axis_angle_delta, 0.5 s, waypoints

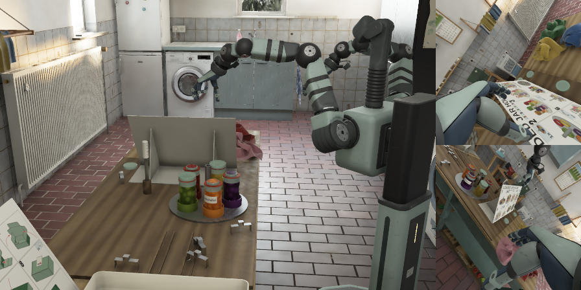R 353 -59 333, 0 0 -100, 63 78 -1, 81, tips 13 -10 103, 18 89 104, 3 90 105, -11 90 102. L 537 377 343, -1 -1 -100, -85 -52 1, 73, tips 12 4 104, 20 -81 105, 5 -82 105, -8 -34 55. Base. Camera -816 1450 720, 73 -61 -31, -64 -77 0

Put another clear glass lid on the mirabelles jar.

right position: 0.0 0.0 0.0; rotation: -0.88 0.46 0.07 0.1; thumb: 0.0 0.0 0.0; index: 0.0 0.0 0.0
left position: 10.0 -4.8 -5.2; rotation: 0.08 -0.03 1.00 12.7; gripper: 7.2; thumb: 0.0 0.0 0.0; index: 0.0 0.0 0.0; middle: 0.0 0.0 0.0; ring: 0.0 0.0 0.0
base: 0.0 0.0 0.0
